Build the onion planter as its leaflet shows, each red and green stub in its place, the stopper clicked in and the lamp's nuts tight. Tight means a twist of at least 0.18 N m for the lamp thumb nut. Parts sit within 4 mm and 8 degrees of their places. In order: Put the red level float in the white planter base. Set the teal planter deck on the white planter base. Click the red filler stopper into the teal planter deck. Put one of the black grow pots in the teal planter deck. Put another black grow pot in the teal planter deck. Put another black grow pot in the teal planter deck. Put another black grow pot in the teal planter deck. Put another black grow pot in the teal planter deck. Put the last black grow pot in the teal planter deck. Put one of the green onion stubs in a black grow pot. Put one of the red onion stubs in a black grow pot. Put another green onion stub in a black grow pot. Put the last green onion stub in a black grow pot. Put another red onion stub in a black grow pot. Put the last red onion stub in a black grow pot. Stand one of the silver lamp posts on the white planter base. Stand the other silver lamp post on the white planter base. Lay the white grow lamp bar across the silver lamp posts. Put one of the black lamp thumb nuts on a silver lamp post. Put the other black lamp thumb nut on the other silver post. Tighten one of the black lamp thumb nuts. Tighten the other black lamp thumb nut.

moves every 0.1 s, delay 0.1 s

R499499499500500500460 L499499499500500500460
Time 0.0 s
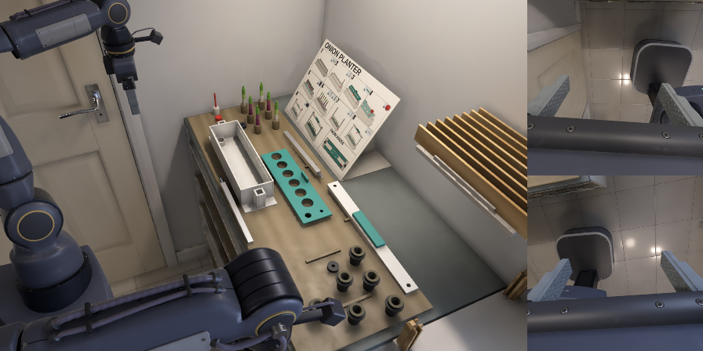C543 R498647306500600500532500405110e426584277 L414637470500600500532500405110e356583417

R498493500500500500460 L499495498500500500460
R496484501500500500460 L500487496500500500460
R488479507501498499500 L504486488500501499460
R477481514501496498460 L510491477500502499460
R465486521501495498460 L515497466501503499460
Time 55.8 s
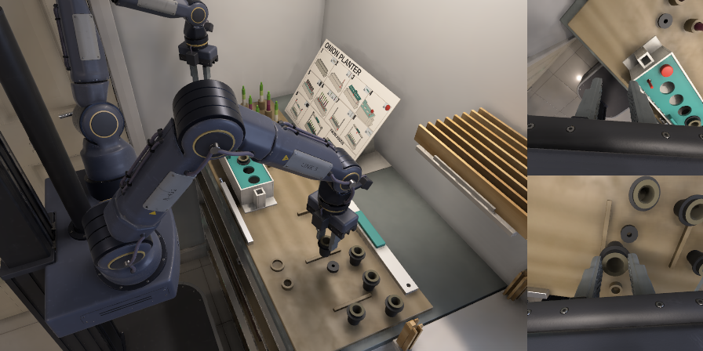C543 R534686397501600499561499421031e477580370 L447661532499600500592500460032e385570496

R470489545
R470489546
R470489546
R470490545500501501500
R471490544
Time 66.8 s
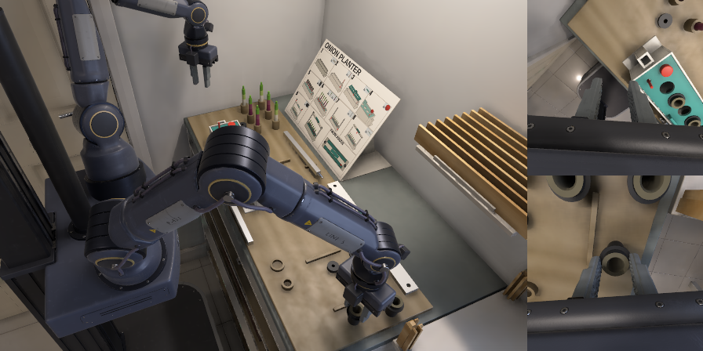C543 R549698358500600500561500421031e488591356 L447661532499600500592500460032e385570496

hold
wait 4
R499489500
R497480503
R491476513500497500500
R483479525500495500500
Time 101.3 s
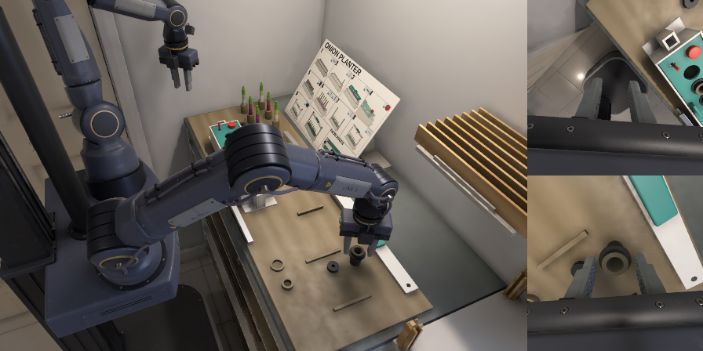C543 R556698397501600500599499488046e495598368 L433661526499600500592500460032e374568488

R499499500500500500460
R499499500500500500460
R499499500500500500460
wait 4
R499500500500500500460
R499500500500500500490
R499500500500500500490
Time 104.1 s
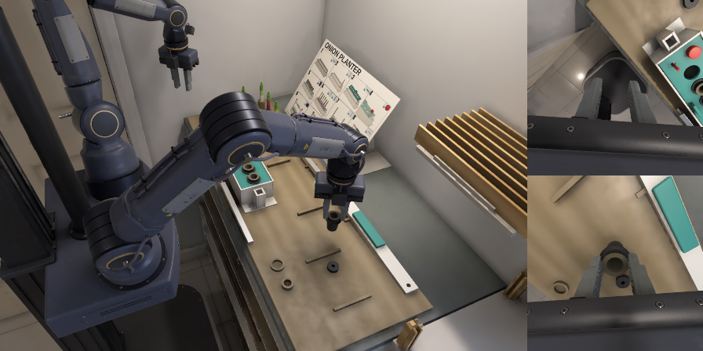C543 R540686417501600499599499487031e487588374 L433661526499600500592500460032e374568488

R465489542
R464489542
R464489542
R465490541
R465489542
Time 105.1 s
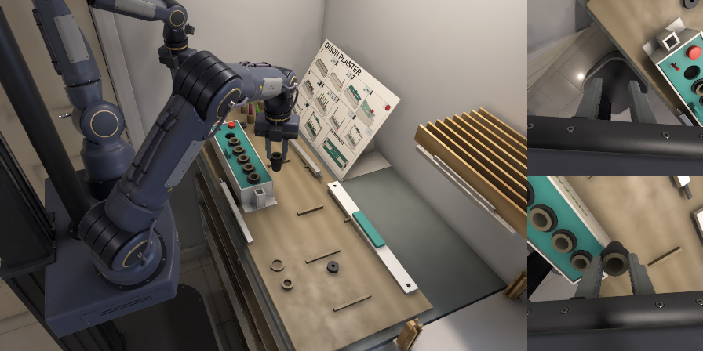C543 R505675462500600499599499487031e475583396 L433661526499600500592500460032e374568488

R465489541
R465489542
R465490541
R465490541501501500500
R465490541
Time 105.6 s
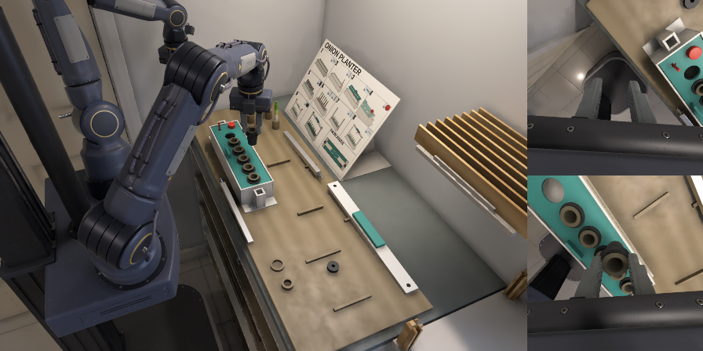C543 R487670484500600500599499487031e468585411 L433661527499600500592500460032e374568488

R466492541
R468498538
R473511530500500500500
R481522520
R490525511
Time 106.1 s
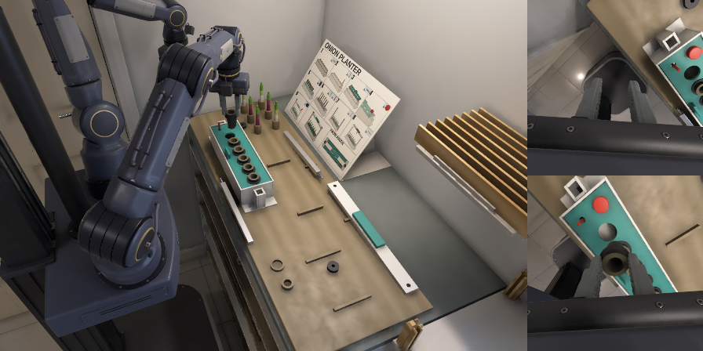C543 R472671503500600499599499486031e459593427 L433661527500600500592500460032e374568488

R497520504
R499515500
R499509498
R499504498
hold
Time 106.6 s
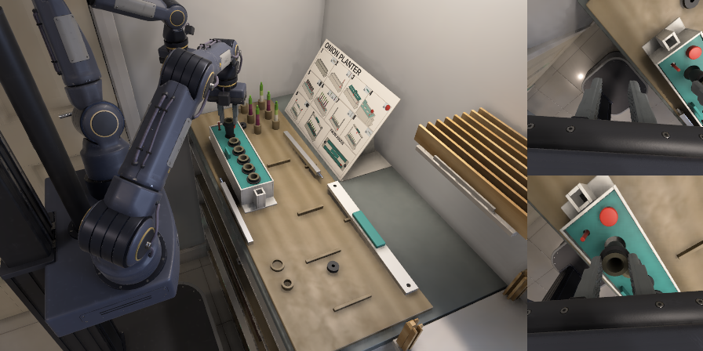C543 R470679506500600500599500486031e459598431 L433661526500600500592500460032e374568488

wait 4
R500499498
hold
hold
hold
R499507498
R499514498
R499518498
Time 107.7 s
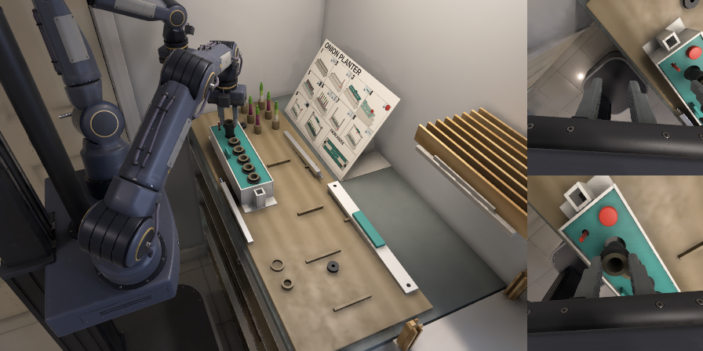C543 R470681505500600500599500486031e459598431 L433661527500600500592500460032e374568488

R499518498500500501500
R499515499
R500512499
R500508499
R500506498
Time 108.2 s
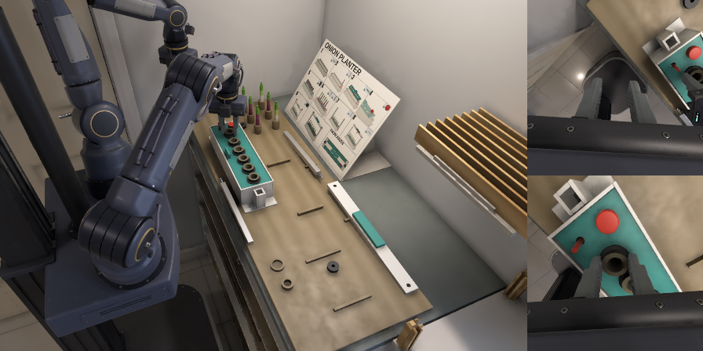C543 R470690505499600500599500486031e460601433 L433661527500600500592500460032e374568488

hold
hold
R499500499
R499500499500500500515
R499500499500500500507
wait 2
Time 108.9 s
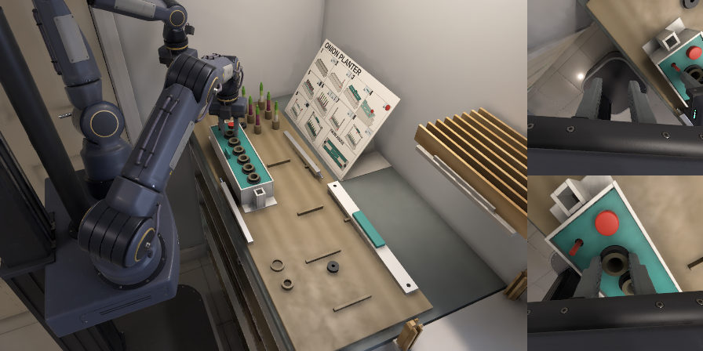C543 R470691505500600500599500486039e460602434 L433661526500600500592500460032e374568488

R500497499
R500489498
R500480497 L500498498500500499497
R501472492 L502492498
R504469484 L506486500500502500500
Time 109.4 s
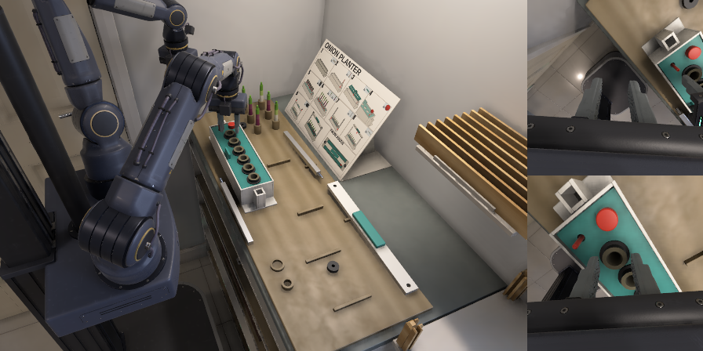C543 R470686505500600500599500486038e460600432 L434661526500600499592500460032e374568488

R509473469 L518489502501506500500
R513481457 L531497504501509500500
R515486451 L543504506500512500500
R515488450 L549506508500515500500
R515487448 L552508508500516500500
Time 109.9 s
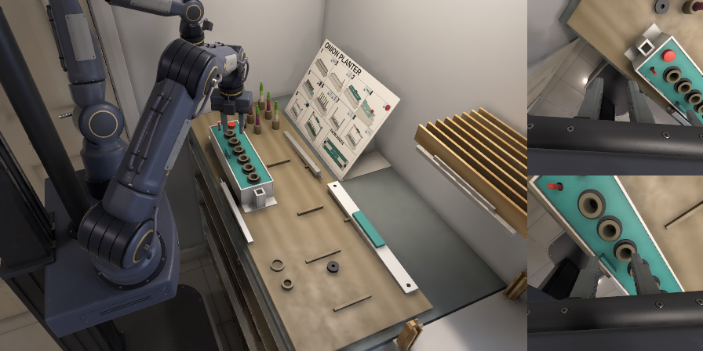C543 R476675486500600500599500486038e463587417 L448659529500600500585500447029e382569494

R515487448 L553508507501516500500
R515487448 L552508508501516499500
R515488448 L553508508500516499500
R515488449 L552508508500515499500
R515487449 L552508509501515499500
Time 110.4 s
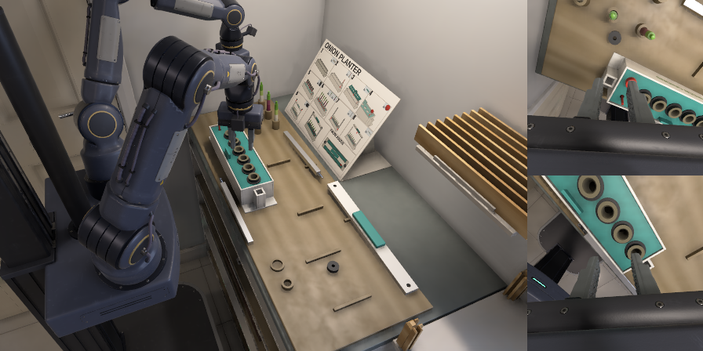C543 R484669460500600500599500486038e464576394 L476663533499600499566500425029e405577506

R515487449 L552508508501516499500e544529516
R515487448 L552508508500516500500
R515488449 L546510508500514500500
R515488449 L541511506501512499500
R515488450 L526513504501508499500
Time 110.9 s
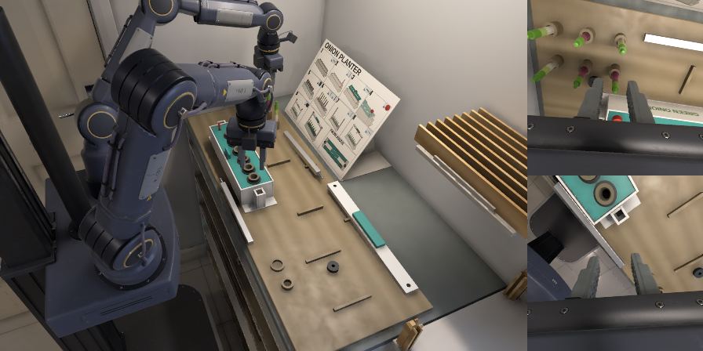C543 R492662434500600500599500486038e460570372 L502669538499600499544500410029e428592512

R515487449 L514515502501505499500
R513489453 L504513501
R511492460 L500508500
R508499471 L499504500
R504507483
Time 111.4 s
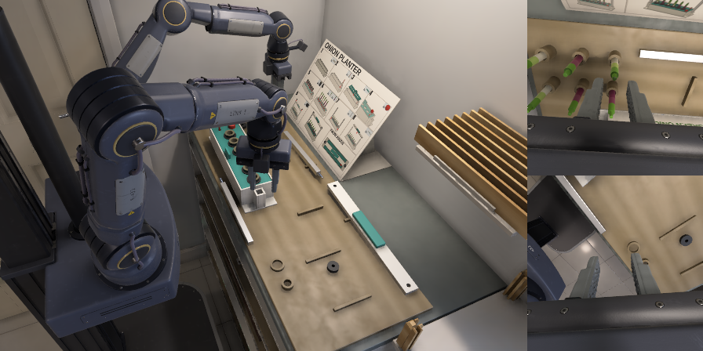C543 R499657410500600500599500486038e451569356 L508675539500600500538500408029e436599513

R502510493
R500508498
R499504499
L499499499
hold
